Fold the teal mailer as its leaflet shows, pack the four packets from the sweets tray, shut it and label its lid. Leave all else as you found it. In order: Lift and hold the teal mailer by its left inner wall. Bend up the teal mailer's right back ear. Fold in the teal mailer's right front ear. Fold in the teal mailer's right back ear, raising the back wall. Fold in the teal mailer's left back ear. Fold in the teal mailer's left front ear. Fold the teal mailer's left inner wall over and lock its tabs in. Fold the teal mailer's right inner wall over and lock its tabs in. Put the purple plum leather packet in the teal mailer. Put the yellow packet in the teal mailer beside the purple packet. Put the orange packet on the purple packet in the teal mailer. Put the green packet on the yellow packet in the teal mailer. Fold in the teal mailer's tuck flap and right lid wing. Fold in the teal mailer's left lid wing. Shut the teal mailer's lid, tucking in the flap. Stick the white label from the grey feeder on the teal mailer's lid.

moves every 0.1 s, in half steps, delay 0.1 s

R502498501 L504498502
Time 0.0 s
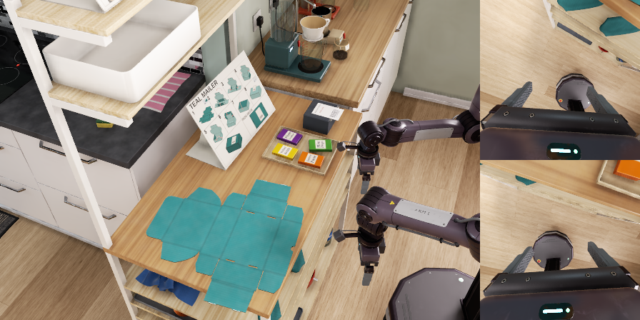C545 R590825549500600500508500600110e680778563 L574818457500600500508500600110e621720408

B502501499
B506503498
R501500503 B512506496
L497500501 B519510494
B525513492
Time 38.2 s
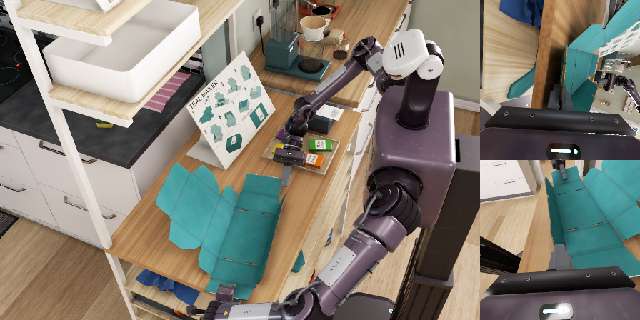C545 R523830549476561425408510537000e598735610 L475842457518550585513413548003e522754385

R541548472516512474500
R531530454513512475500
R493512451508508486500e460512491
R456502461
R437496490501496503500
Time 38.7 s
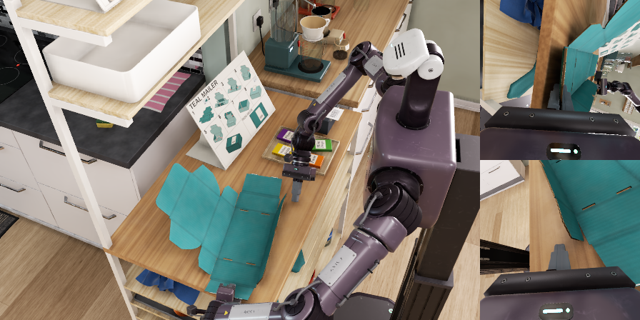C545 R530841540482574435416523549000e594738609 L475842457517550585513413548003e522754385

R438494512502494505500
R441486516506492507500
R443480506510490507500
R444478489512488507500
R447480471512488507500
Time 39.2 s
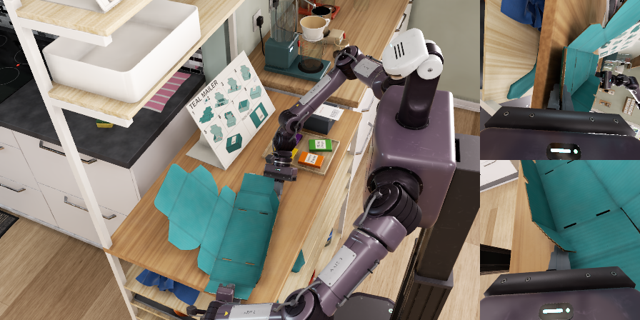C545 R513839541483576437412517545000e582739606 L475842457516550585513413548003e523754384

R458486456512488507500e445498476
R469492445510488507500e446498474
R488498438508490506500e456502476
R504504436508490508500
R521512442503490508500
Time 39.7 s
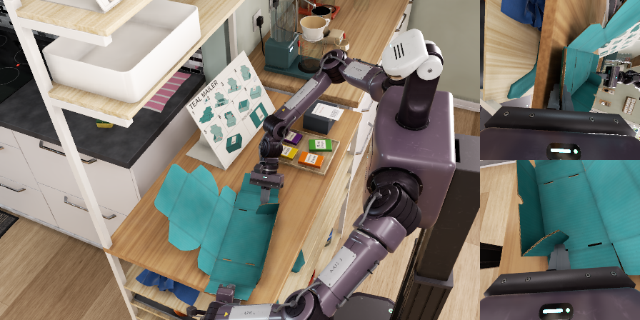C545 R502836528485581444407508536000e568739600 L475842457517550585513413548003e523754384

R533516449502492505500
R526510470501496503500
hold
hold
hold
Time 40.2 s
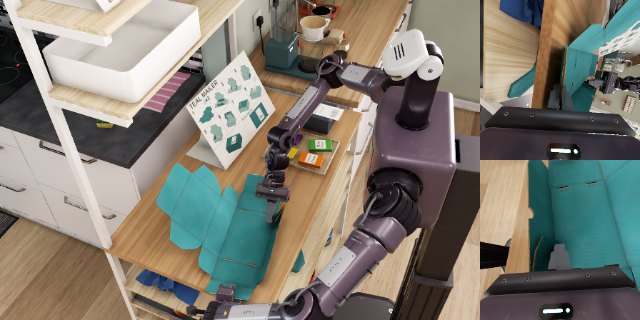C545 R507839518485582445405503530000e566741598 L475842457518550585514413548003e522754385

hold
hold
hold
hold
R464496528498500506500
R428492556494502508500
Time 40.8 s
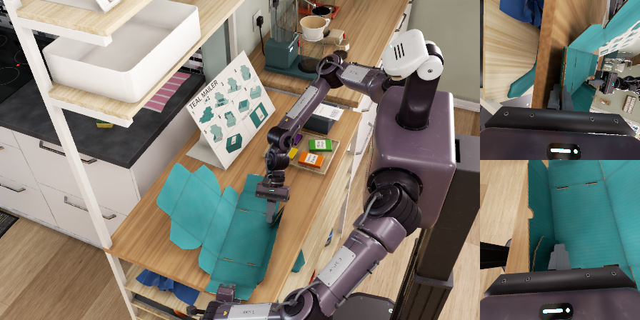C545 R506839518485582445405503530000e566742598 L475842457518550585513413548003e522754385

R433490578494502508500
R461490590494500508500e509484510
R488488602496502509500
R508490606496502509500
R507492605493502510500
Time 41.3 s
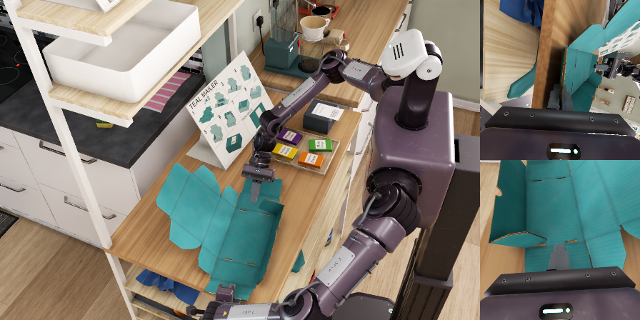C545 R494836542478578441405497532000e569738601 L475842457518550585513413548003e522754385

R490494598494502508500
R451496572498502506500
R415500544498500504500
R397506525
R401510512
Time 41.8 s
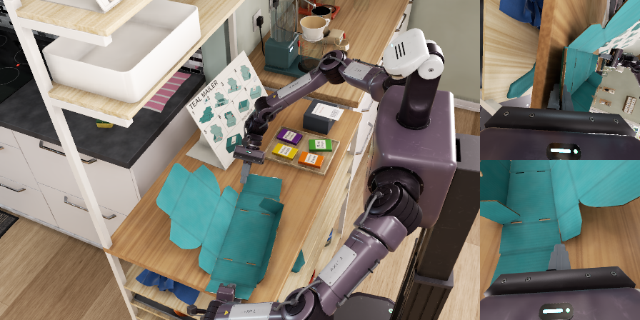C545 R481836562473574438406492532000e568739600 L475842457518550585513413548003e522754385

R428520471
R463530436
R512524446
R551506474e529494532
R568498479503500499500
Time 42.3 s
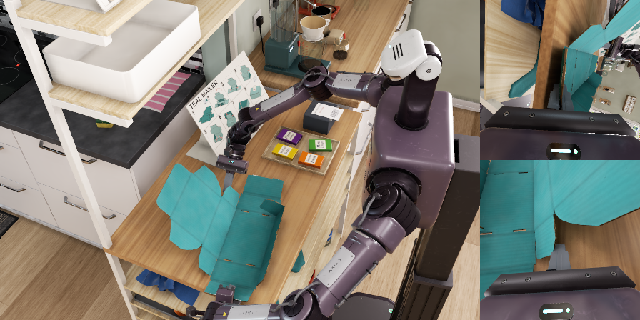C545 R470840555472574439406492533000e554745587 L475842456518550585514413548003e522754385

R568490475503500497500
R554478462505498498500
R543476451508498497500
R528478436508500497500
R516484428509500500500
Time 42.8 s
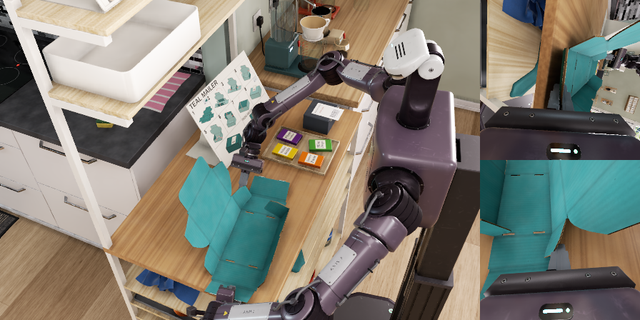C545 R483834549473577443406491533000e566739599 L475842456517551584514414549003e522753385

R505492424508500501500
R491500426506502502500
R482506442507504503500
R475514448507504503500e459512465
R466522459509504504500e453512458
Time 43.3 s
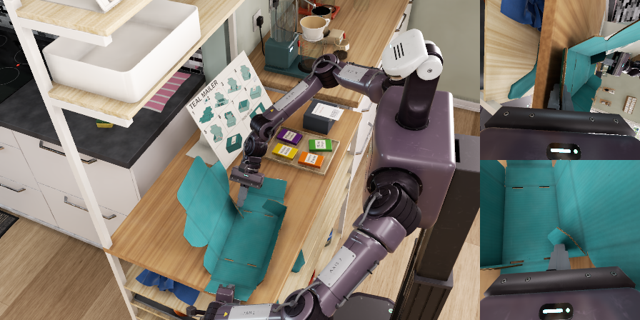C545 R481834531470581450407487534000e562739596 L474842457517550585514413548003e523754384

R462528472509502504500
R477520488506502502500
R500504496
R540486502503500497500
R575472504507498494500
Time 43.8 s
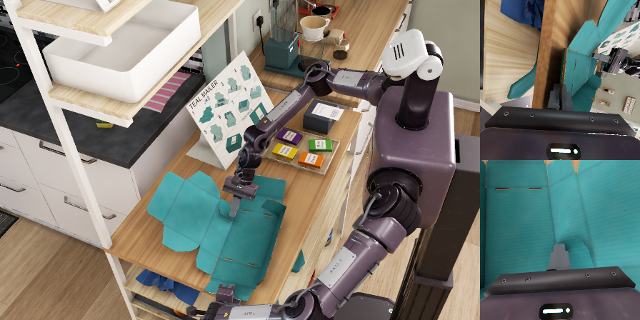C545 R475838526468584455408484535000e555742589 L474842457517549585514413548003e523754384

R578466506515498487500
R565464506521496481510
R540458509522496479500
R519456512522496479530e464456478
R508458512519496482500e462460472
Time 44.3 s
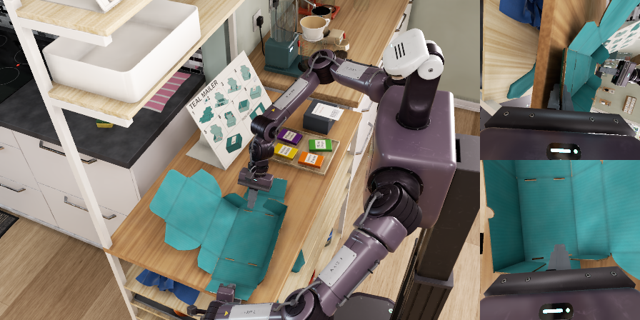C545 R491828528482593469405492531006e557734594 L475842457517549585514413548003e523754385

R506462511515498485536e471468476
R506464511513498486500e470470474
R505466513515496487527e471474472
R501466513514496489500e471476472
R498470514514498489525e472478470
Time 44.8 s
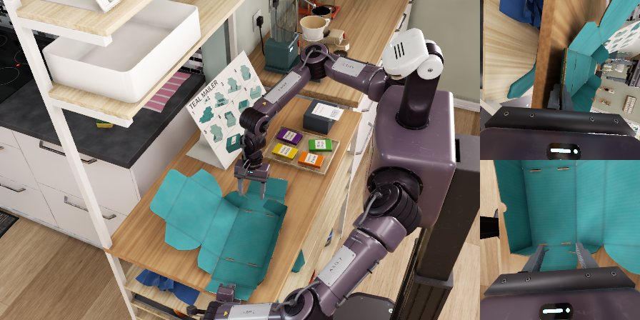C545 R492819531496598482404501527069e550724588 L475842457518549585514413548003e522754385

R490478518515498487500
R482490521513498486525
R476498520512498488500
R479502519514498489500e462488442
R488502512
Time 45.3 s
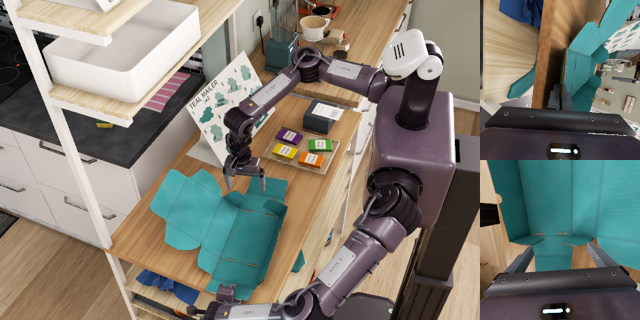C545 R487815536508600495404509526108e542720578 L475842457518549585514413548003e523754385

hold
hold
hold
R502522505499504493500
R500544509497508488500
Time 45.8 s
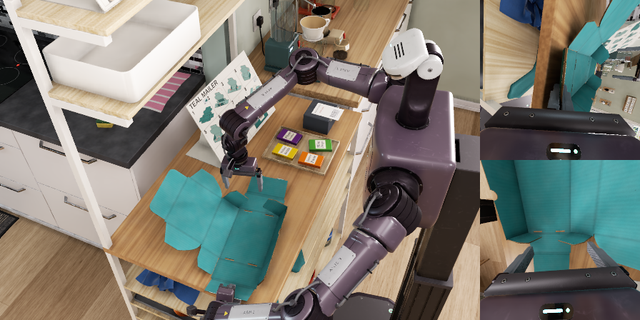C545 R486816537510599497404511527108e539718573 L475842457517550585514413548003e523754385

R499542506497506492500
R503528503
R519512497502502505500
R531500494504502511500
R539498491503500508500
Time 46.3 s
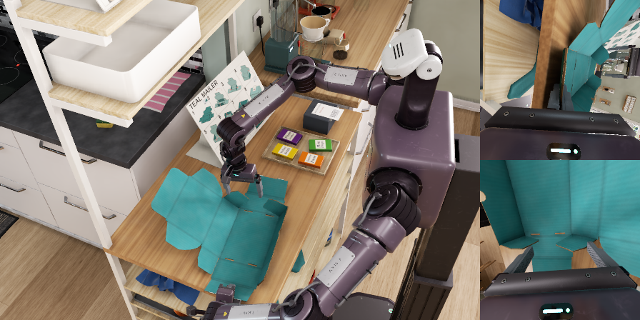C545 R487824537513599496406513531108e538724571 L475842457518549585514413547003e523754385

R542498490500500504500
R540500489
R540502489499500497500
R542506490497498492500e501500503
R542508490496498489500
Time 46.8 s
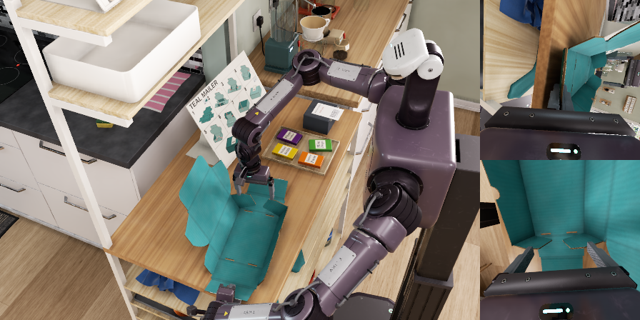C545 R497823534509600497405510531108e543723579 L475842457517550585514413548003e522754385

R528512495502500501500
R514514497505500513500
R506510501503500512500
R504504502500500504486
hold
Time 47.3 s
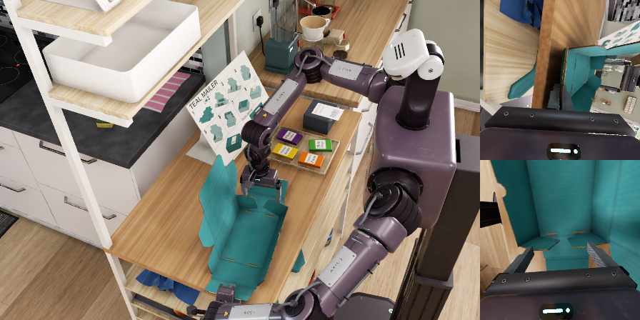C545 R501825533505600499405505531108e544723581 L475842457517550585514413548003e523754385

R502506501500500500473
R500506500498500499500
R498508499498500499463
R497508497
R497506497500500500481
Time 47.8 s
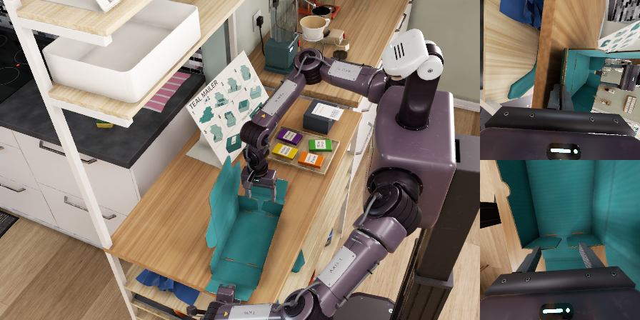C545 R501826533506600498405506531070e544724581 L475842457517549585514413548003e523754385

R496506498
R496508498501500503500
R494512498500500504500
R494516498500500504500
R497520501
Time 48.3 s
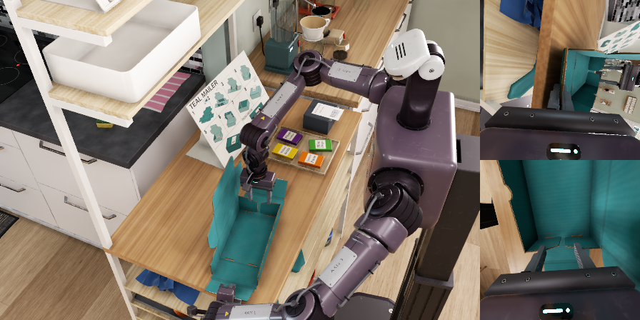C545 R499827531504600499405504531056e543725579 L475842457517550585514413548003e523754385

R499520502
hold
R500520504
hold
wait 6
L501494503
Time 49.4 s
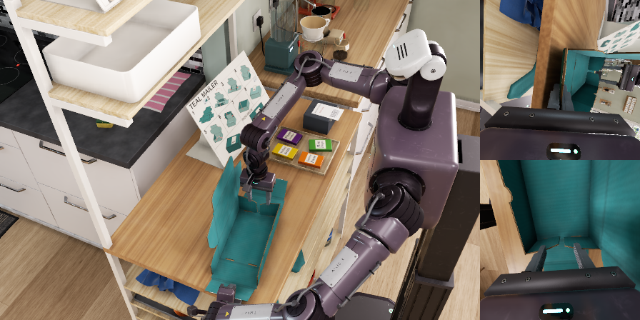C545 R499827531503600499405503531055e543725579 L475842457517549585514413548003e522754385

L501488503499500497520
hold
hold
hold
hold
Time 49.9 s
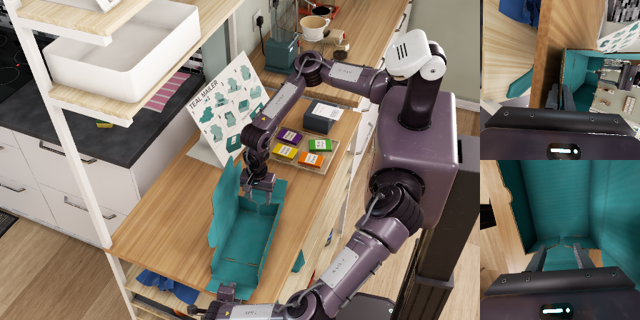C545 R499827531503600499405503531055e543725579 L475841457517549585514413548015e523753384

hold
L496498494
L486482461
L474464430497500501500
L460458430497504507500
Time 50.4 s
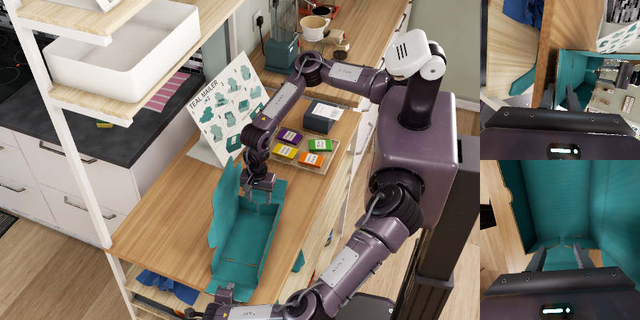C545 R499827531502600499405503531055e543725579 L473838451517550585513413548023e522752383

L450462450494506513492
L438474493490510522500
L431486529490512528485
L427492547488514532500
L430494550486512531483
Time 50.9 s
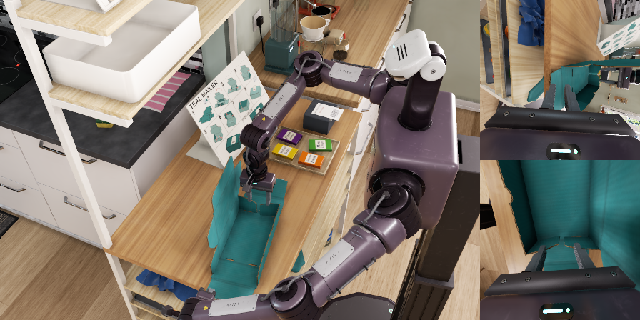C545 R499827531502600499405503531055e543725579 L457830446514558580533421552010e516745387

L448502560488512532500e473492536
L470516570488512532500
L494526574486512531500
L510530576489512530500
L523534578491510525500
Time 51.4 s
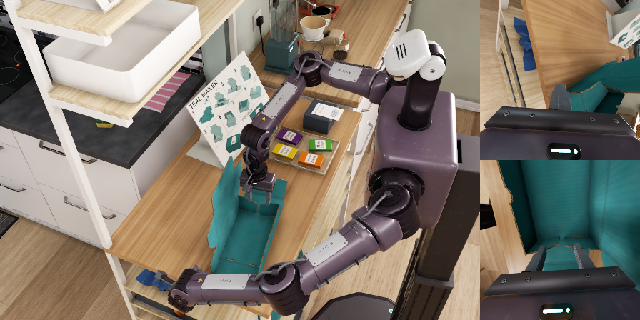C545 R499827531502600499405503531055e543725579 L448834464504570571560441554000e510744396

L533534575493506517500
L543522536
L552510492
L554502476498500499500e525488452
L559500484496502500500e520482459
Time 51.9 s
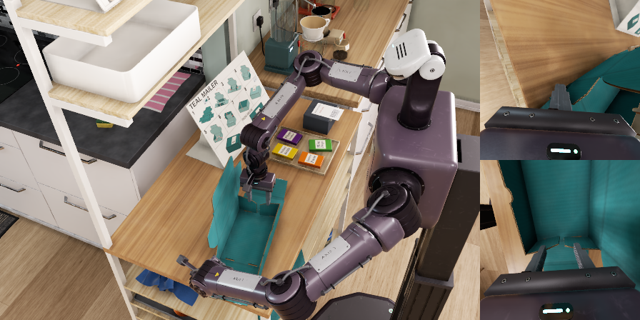C545 R499827531502600499405503531055e543725579 L459840473499573568568450554000e514747392

L560500502492502499500
L560502517490502498500
L553500534491502500500
L544500543493502501500
L531500553494500504500
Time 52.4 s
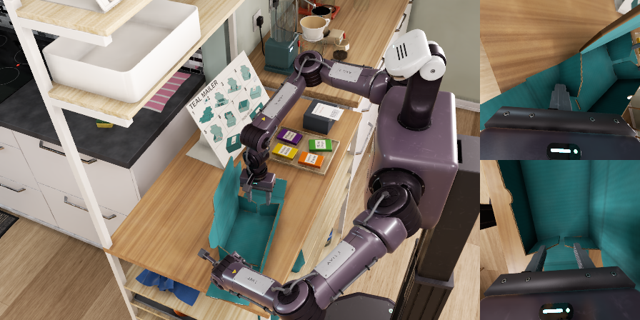C545 R499827531503600499405503531055e543725579 L474840476500578563569455556000e517745385

L521502557494496504500
L508502556495490502500
L497500551493484501500
L489500545491476500500
L486500537490468498500
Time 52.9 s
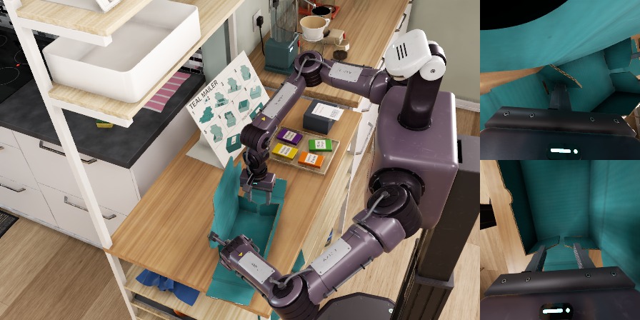C545 R499827531503600499405503531055e543725579 L477840490492582557564460565000e515748391

L483500530491466500500e487508529
L481500524492468503500
L487500514495480502500
R501520507501500498500
L497500501
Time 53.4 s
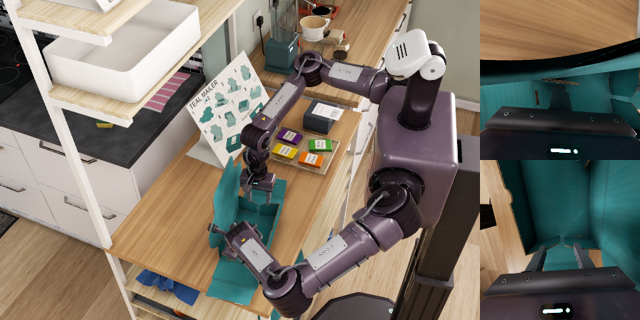C545 R499827531502600499405503531055e543725579 L473840496479585548546465582000e512751398

hold
hold
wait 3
L498502504
L498502506
hold
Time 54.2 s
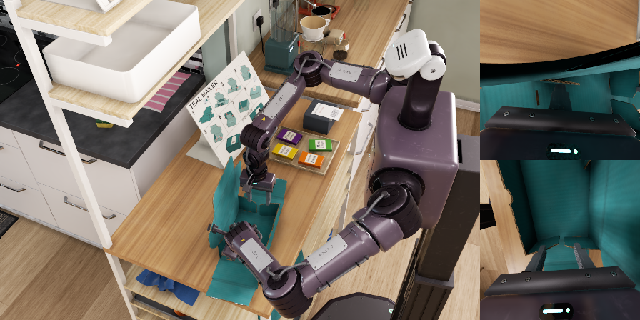C545 R499827531502600499405503531055e543725579 L473840496479585548546465582000e512751398

hold
hold
L537494479505510493500
L573488453510520487500
L572486431511524485500
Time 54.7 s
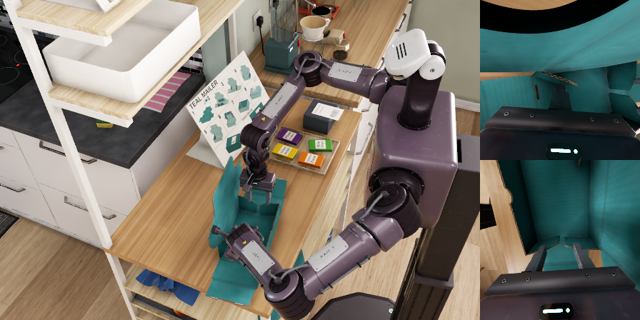C545 R499827531502600499405503530055e543725579 L478840493484584551549462578000e513750395

L550486421513524486500e533466434
L519490412513524486500
L495492406511524485500
L485492404512522483500
L488492407511522485500
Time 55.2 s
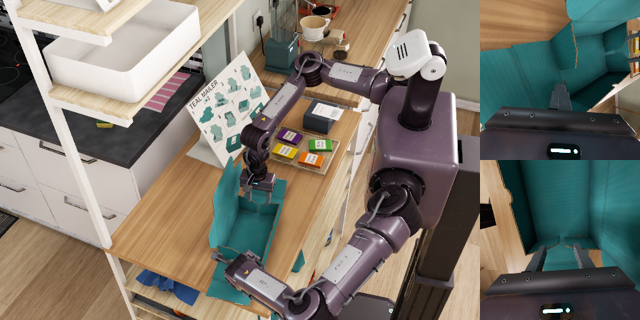C545 R499827531502600499405503530055e543725579 L486836469508578562558446561000e522742379

L516496418507516490500
L550502435502508494500
L580506461
L588510488
L565518535501500498500e509504495
